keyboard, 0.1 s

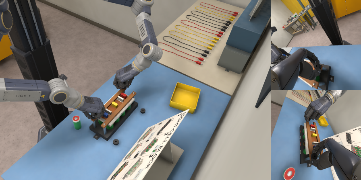R -137 774 566, -2 100 0, 93 2 38, 17, tips 16 29 125, 25 61 126, 6 61 125, -10 40 58, -21 41 53. L -15 775 750, 0 100 0, 99 0 13, 17, tips 16 -30 124, 24 -62 125, 6 -63 125, -10 -40 59, -21 -40 54. Base. Camera 889, 4 73 68, 100 -5 0

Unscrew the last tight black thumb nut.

R> q5 x15 L> q5 x15
